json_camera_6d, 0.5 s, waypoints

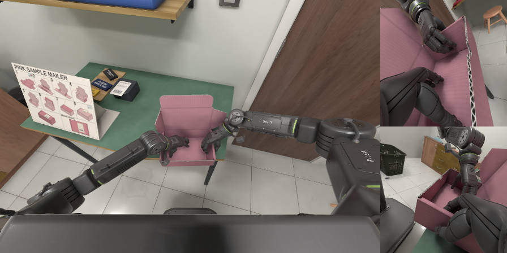R 96 116 677, -1 80 60, -100 1 -3, 18, tips 13 26 104, 18 56 105, 3 58 105, -10 58 102, -22 56 91. L -52 116 701, 1 55 84, -81 49 -32, 81, tips 12 9 103, 18 -88 105, 3 -92 104, -11 -90 102, -24 -88 86. Base. Head 0 56. Camera 1439, 0 -56 -83
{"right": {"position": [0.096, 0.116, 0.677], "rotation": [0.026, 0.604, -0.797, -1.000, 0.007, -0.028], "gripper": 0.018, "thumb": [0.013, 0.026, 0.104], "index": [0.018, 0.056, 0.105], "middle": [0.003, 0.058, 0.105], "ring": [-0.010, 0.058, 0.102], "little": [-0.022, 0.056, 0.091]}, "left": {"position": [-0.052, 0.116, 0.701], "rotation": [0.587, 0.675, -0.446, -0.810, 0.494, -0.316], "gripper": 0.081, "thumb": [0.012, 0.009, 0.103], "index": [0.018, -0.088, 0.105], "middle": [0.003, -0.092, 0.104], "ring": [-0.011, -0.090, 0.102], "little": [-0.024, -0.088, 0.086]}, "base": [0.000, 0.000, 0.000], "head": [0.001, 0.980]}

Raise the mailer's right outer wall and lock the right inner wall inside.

{"right": {"position": [0.100, 0.129, 0.690], "rotation": [0.018, 0.593, -0.805, -1.000, 0.016, -0.011], "gripper": 0.002, "thumb": [0.017, 0.055, 0.090], "index": [0.017, 0.036, 0.098], "middle": [0.004, 0.047, 0.102], "ring": [-0.010, 0.053, 0.101], "little": [-0.023, 0.053, 0.092]}, "left": {"position": [-0.056, 0.124, 0.710], "rotation": [0.588, 0.672, -0.450, -0.809, 0.490, -0.325], "gripper": 0.081, "thumb": [0.012, 0.009, 0.104], "index": [0.018, -0.088, 0.105], "middle": [0.003, -0.089, 0.105], "ring": [-0.011, -0.090, 0.102], "little": [-0.024, -0.087, 0.085]}, "base": [0.000, 0.000, 0.000], "head": [0.000, 0.980]}
